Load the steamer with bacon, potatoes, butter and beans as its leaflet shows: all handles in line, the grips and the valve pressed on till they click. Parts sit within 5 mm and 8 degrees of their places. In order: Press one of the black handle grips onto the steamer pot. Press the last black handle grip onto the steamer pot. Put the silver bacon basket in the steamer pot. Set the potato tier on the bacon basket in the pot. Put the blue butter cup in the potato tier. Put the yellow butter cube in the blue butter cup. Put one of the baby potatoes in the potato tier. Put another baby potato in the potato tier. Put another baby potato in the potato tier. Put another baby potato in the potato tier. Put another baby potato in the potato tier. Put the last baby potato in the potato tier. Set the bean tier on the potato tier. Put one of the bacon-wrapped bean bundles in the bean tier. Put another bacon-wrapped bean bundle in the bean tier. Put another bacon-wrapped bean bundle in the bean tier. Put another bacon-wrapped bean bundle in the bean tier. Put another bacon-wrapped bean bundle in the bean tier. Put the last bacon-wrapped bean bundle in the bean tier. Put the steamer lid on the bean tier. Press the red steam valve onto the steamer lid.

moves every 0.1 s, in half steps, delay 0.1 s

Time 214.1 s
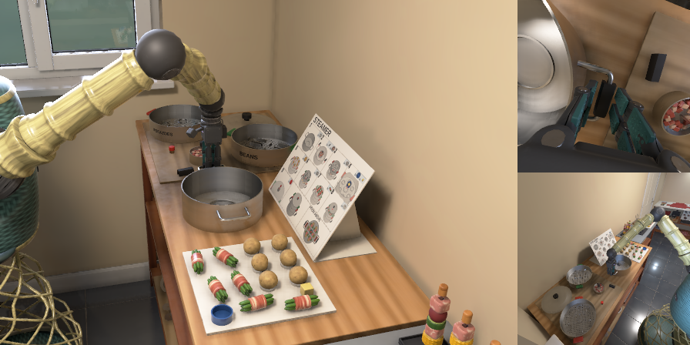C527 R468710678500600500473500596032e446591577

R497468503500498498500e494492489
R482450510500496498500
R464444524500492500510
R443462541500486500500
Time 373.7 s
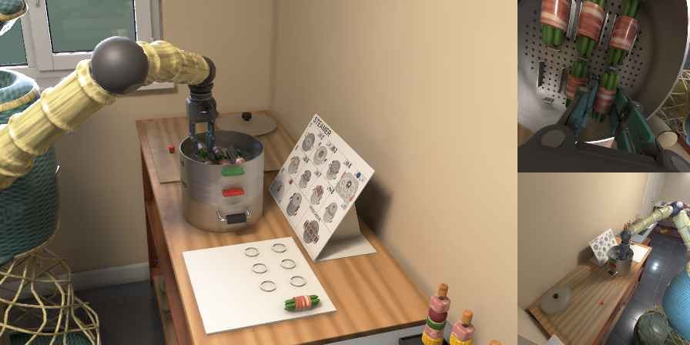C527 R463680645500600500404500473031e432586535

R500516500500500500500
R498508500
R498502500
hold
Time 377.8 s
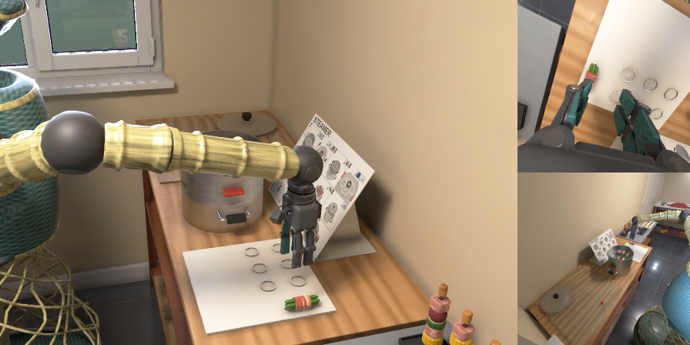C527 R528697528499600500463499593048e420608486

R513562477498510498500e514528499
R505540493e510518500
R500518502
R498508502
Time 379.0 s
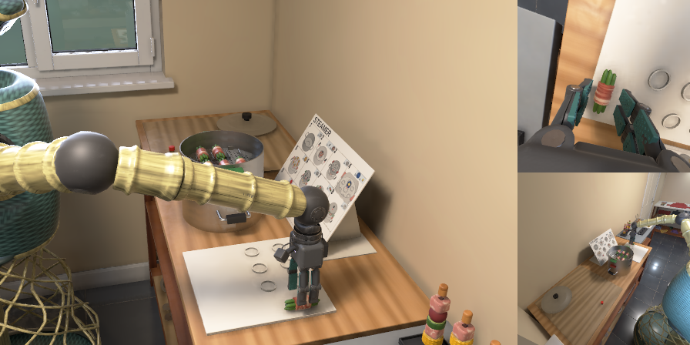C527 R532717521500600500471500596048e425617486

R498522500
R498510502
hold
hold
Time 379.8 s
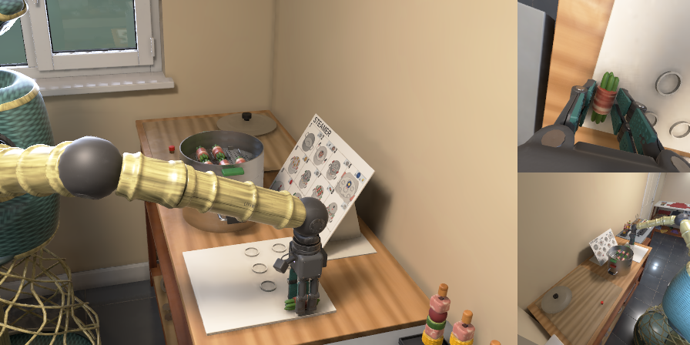C527 R532722521500600501471499596031e426619486

R498496502
R499480504
R498458509500498500500e491486498
R491434526500490500500e485476499
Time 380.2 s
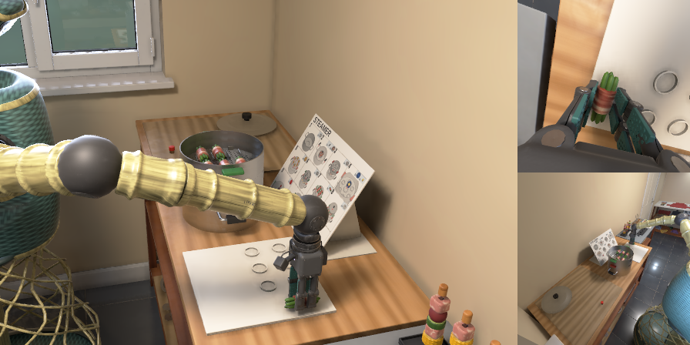C527 R532719522500600501471499596031e426618486

R483420545498484500500e482464504
R477418564498480500500
R475424575500476500500
R472432580500474500500
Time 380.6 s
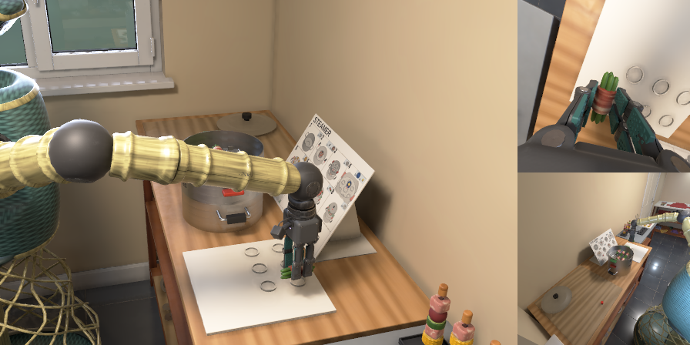C527 R528703532500600500459500591031e423611487

R473436583500472500500e496468519
R470440588500470502500e498474521
R470444588500470502500e501474524
R470446590500470500500e502472528
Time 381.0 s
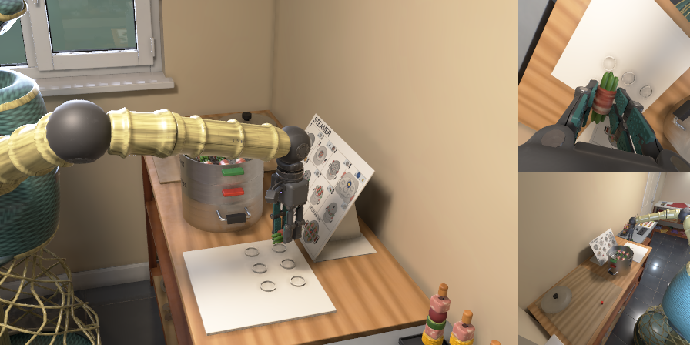C527 R522690551500600500440500580031e421604491

R469448593500470500500e504472530
R469450593500470500500e505474532
R469452593502468502500
R469456593502468502500
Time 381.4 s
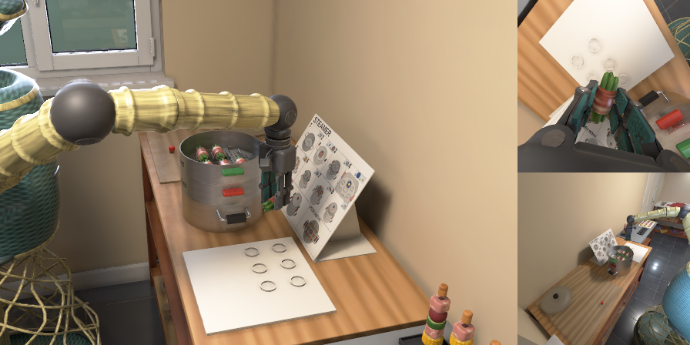C527 R515678571501600500423501564031e422597498

R467456593500468500500e510478539
R467456595500468500500e511480541
R467456595500468500500e511480543
R469460595500468500500e512480547
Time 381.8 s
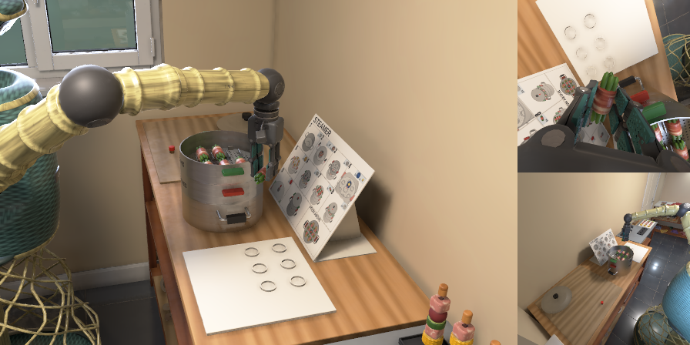C527 R508669591500600500410500543031e424592506

R467462595502468502500e512482548
R465466597502468502500e515486550
R465470597500468500500e516488554
R466476599500468500500e518490557
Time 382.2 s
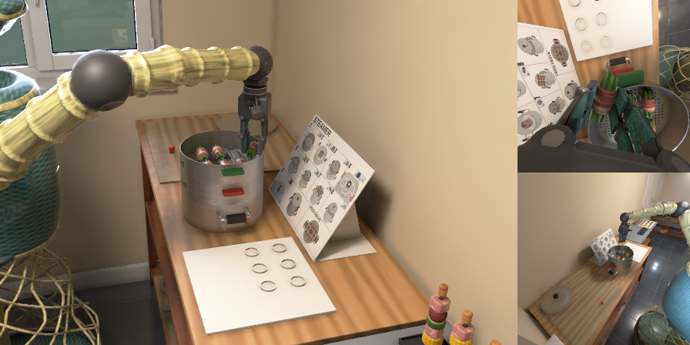C527 R501661612500600500402500520031e426588517

R466482601500466500500e519492559
R466492601500466500500e521496561
R466504599502466500500e522502563
R467526595502468500500e525510560
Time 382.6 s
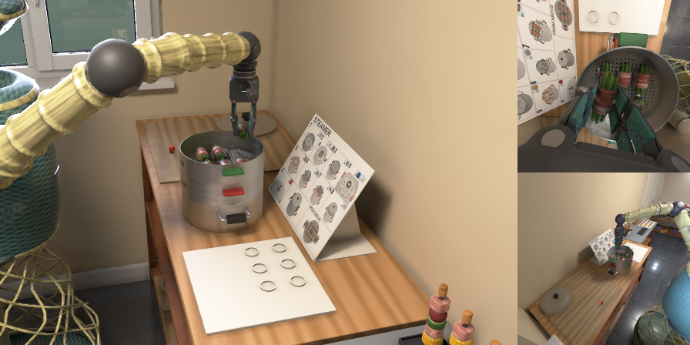C527 R493658634500600499400500494031e431586531

R471548584500472500500e528518555
R478568562500478500500e529526541
R486578538502486502500
R494564518
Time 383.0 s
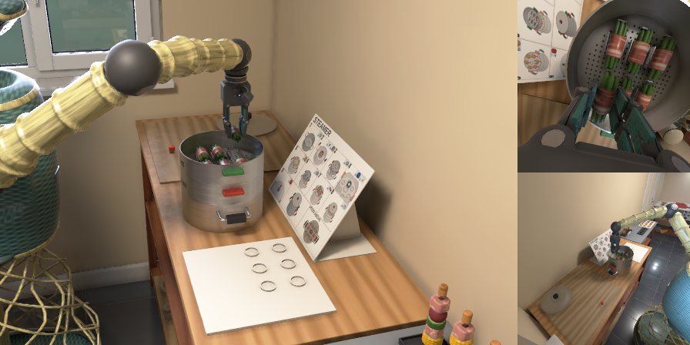C527 R488670650500600499403500475031e436589543

R499542504
R498520500
R498508500
hold
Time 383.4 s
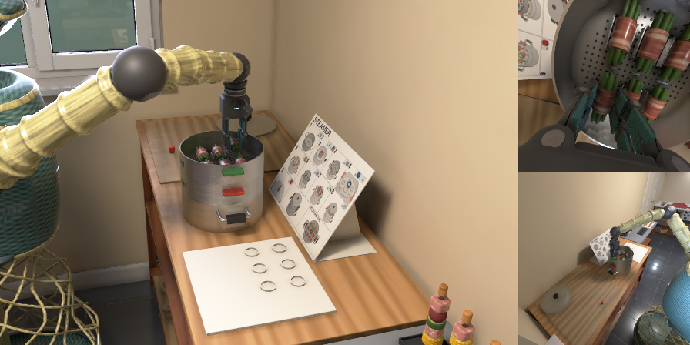C527 R487678652500600500403500474031e439593545

hold
hold
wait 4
R500510500
R502520498
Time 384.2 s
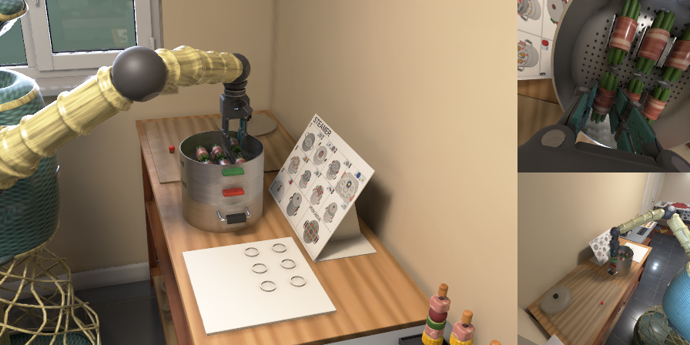C527 R487678652500600500403500474031e439593545

R502522498
R500518500
R498510500
hold
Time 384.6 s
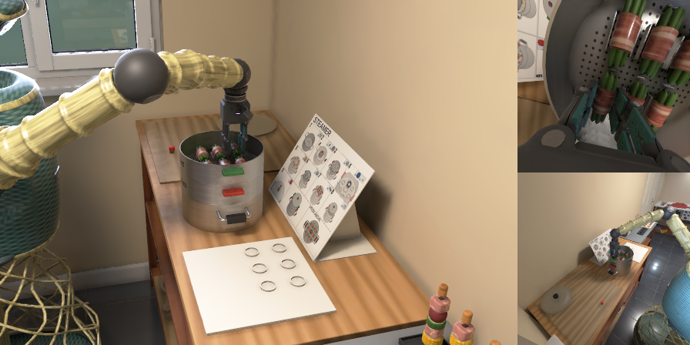C527 R488682651500600500403500474031e440594545

R500500500
hold
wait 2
R500500500500500498506
hold
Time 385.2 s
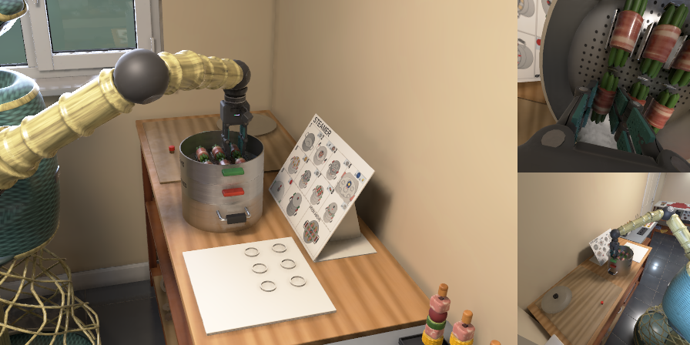C527 R488683651500600500403500474031e440594545

hold
hold
R498490500e502502498
R498472500e497496497
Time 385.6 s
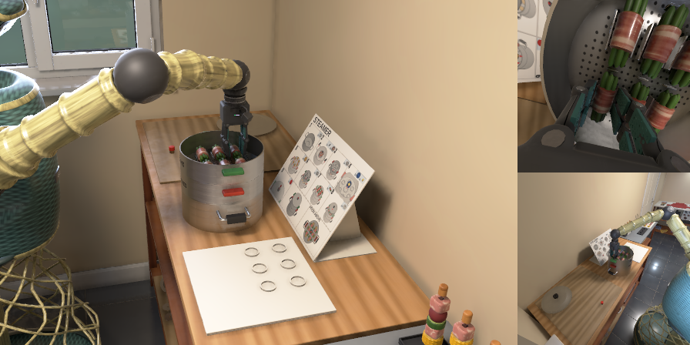C527 R488683651501600500403501474037e440594545

R500450500e489486498
R500428502e484476499
R498424502e484476499
R498440500
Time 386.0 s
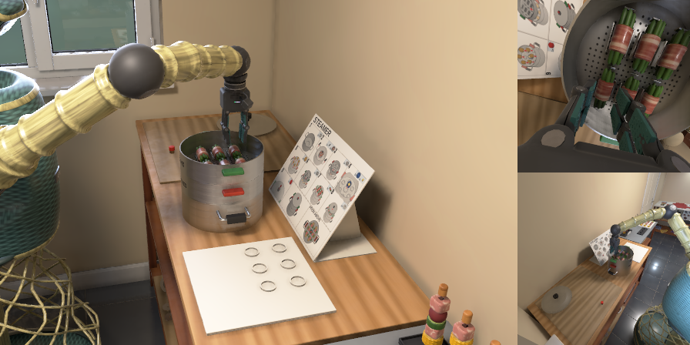C527 R488670651501600500403501474037e438591544

R500466500
R502484500
hold
hold
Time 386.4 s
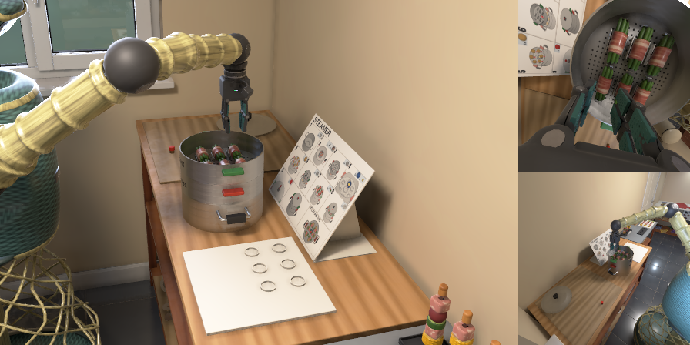C527 R488664651501600500403501474037e436588544

hold
hold
hold
R498502500
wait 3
B500500502
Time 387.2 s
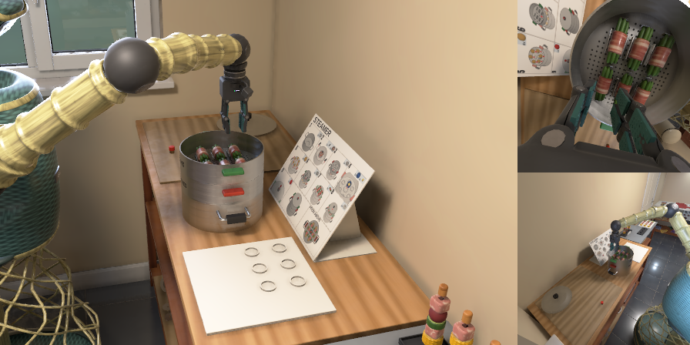C527 R487664651501600500403501474037e436588544

B502500511
B504500523
R501502506498498500500 B505500535
B506500546
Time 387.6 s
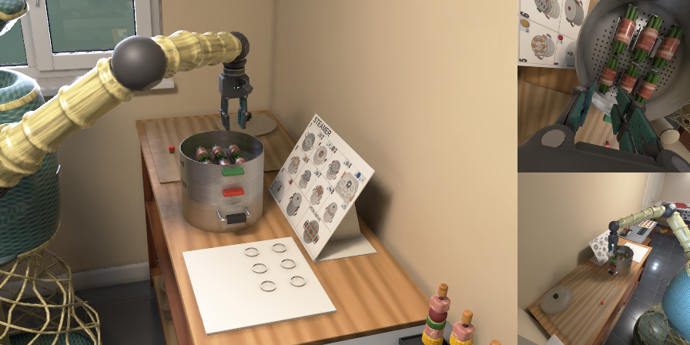C527 R487664660501600500405501469037e439588548

B508500556
R498498502 B509501564
R501500504 B510501570
B511501573
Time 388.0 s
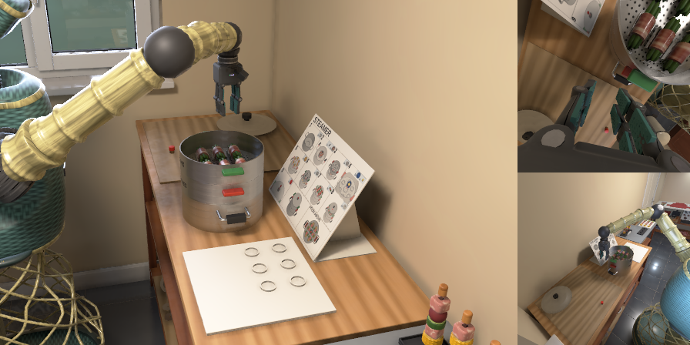C527 R480664692500600500412500452037e452588572

R498500502 B511501575
B511501577
B511501575
B511501571
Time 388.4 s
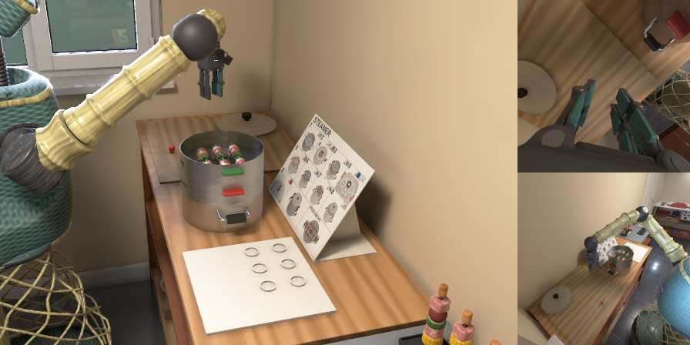C527 R463664730501600500426500433037e463588607

B510501565
B508501557
B507500548
R499498496 B505500538
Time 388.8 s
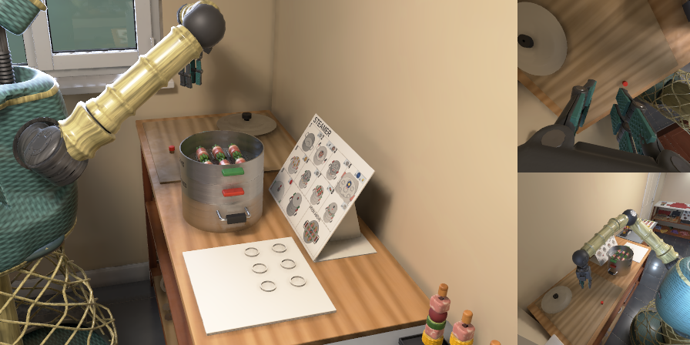C527 R443664758501600500439500420037e466588639

B504500527
R502500498 B502500514
R503498497
hold
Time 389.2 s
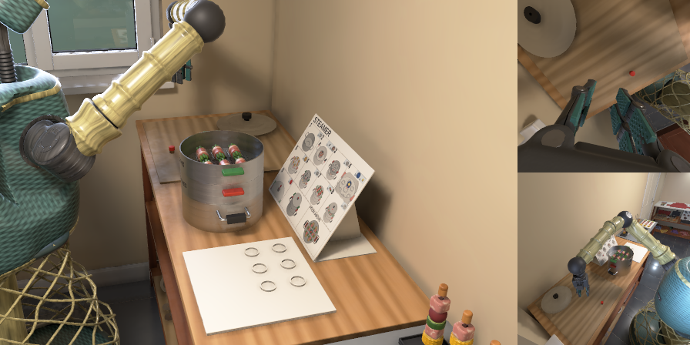C527 R435664766501600500445500417037e466588652

hold
hold
hold
hold
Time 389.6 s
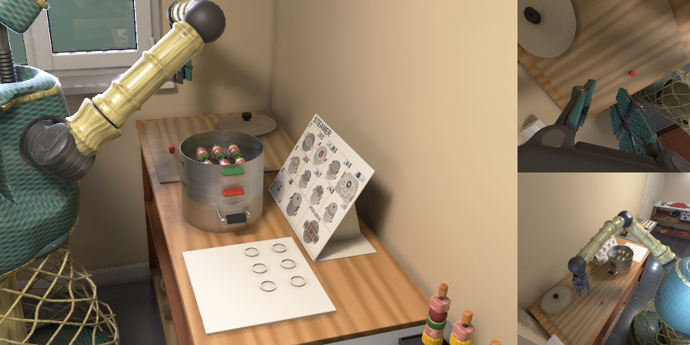C527 R435664766501600500445500417037e466588651

R514506509500504500525
R531514522500510500500
R553526536500516500500
R569532547500520500500e507532533
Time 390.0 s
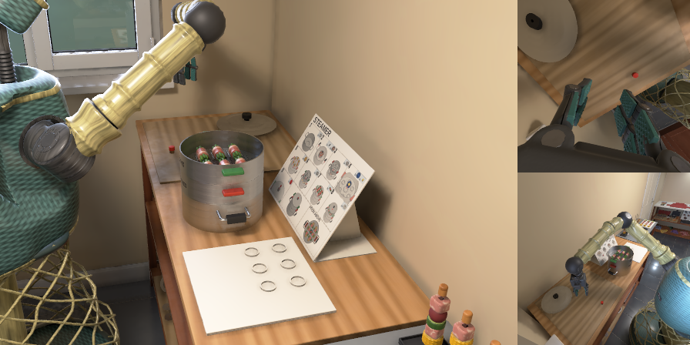C527 R440666769500600500441500420061e466589653

R579536553500522500500e506540540
R583538554500524500500e503540542
R583538554502524498500e501542543
R583538556502524498500e498544547
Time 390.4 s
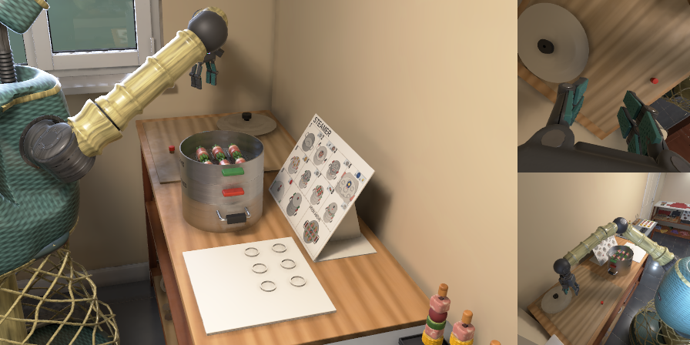C527 R457674780500600499428499431062e467597661

R583540556502524498500e496548550
R581542556502524500500e493552553
R581544552502524500500e493558555
R578546551500524498500e488564558
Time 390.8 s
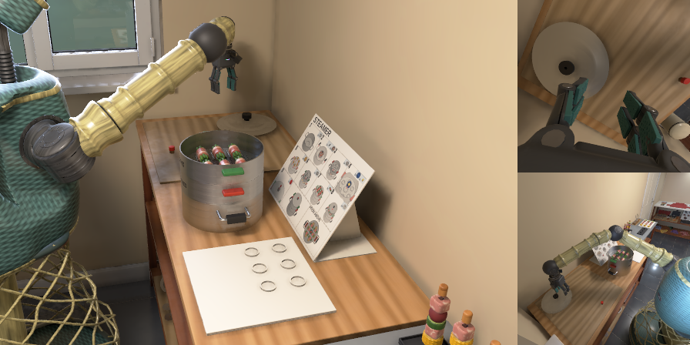C527 R475683792499600500417499445062e466608672

R576552551500524498500
R572562550502522498500
R562568542502518498500
R547568531502514498500
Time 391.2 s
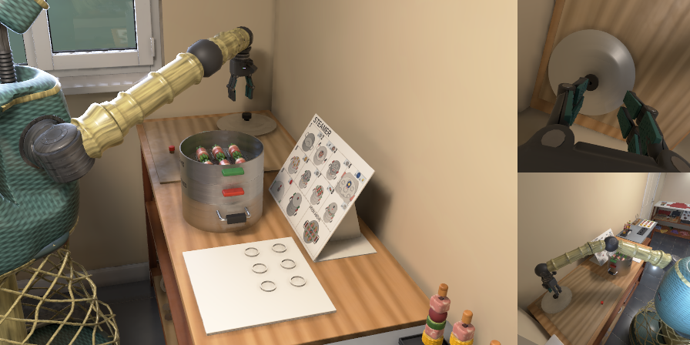C527 R492695803499600499408499460062e463624686

R528554518
R512536508502504498500
R502518502
R500508500
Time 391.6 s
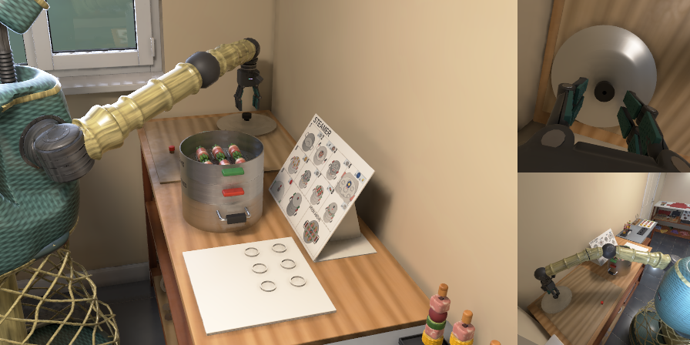C527 R497705806500600500406500465062e460635693

hold
hold
hold
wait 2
R498520500
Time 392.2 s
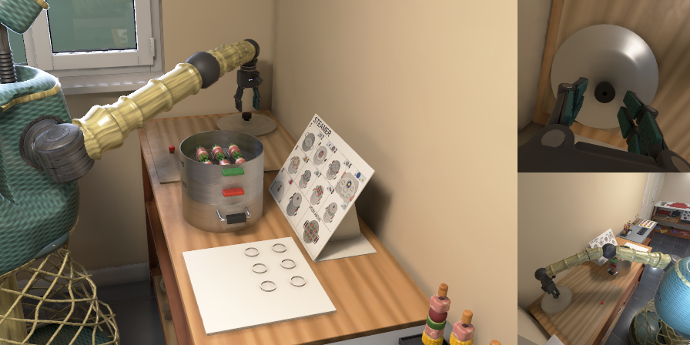C527 R497706806500600500406500465062e460635693

R496538499e510520498
R498542498
R500534500
R500520498
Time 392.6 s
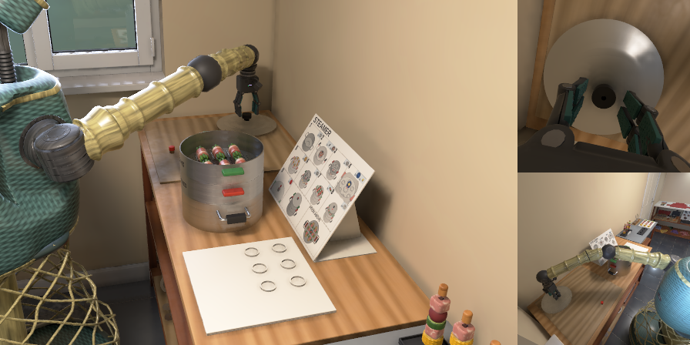C527 R497712806500600500406500465062e462638693

hold
hold
R500498500500500500464
hold
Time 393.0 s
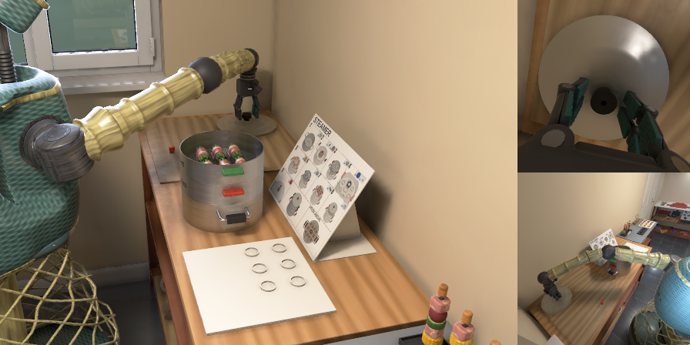C527 R497715806500600500406500465062e462639692

hold
hold
hold
hold
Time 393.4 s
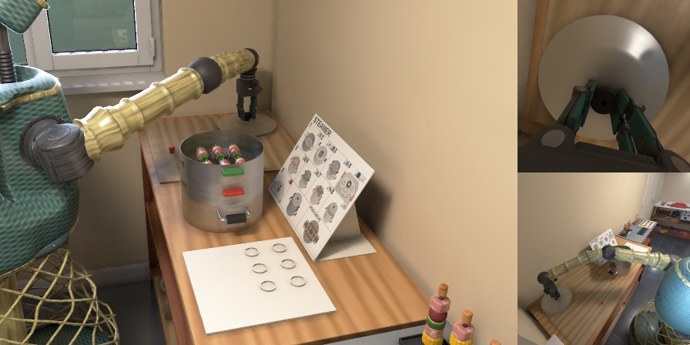C527 R497715806500600500406500465036e462640693

R500496500
R500480498
R499458494
R495428478500502500500
R493410459500504500500
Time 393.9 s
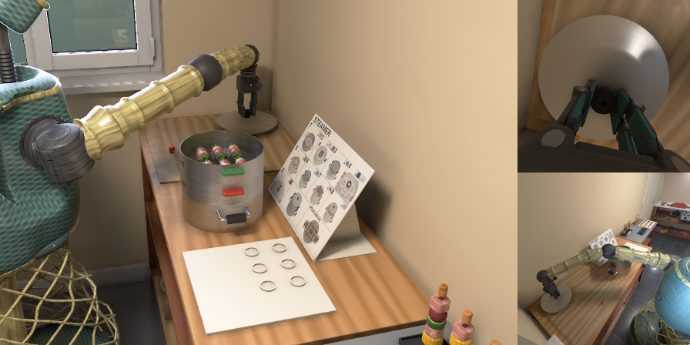C527 R497709805500600500406500465036e462637692

R493408440500506500500e534418429
R492418426500508500500
R490428416500510502500
R489434410498512502500
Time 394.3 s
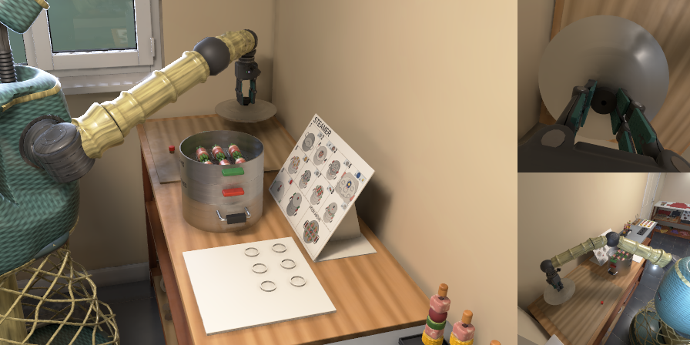C527 R495692792501600500405501470036e468620678

R488438406498512500500e529434406
R488444404498510500500
R489450402500510502500
R489452400500512502500
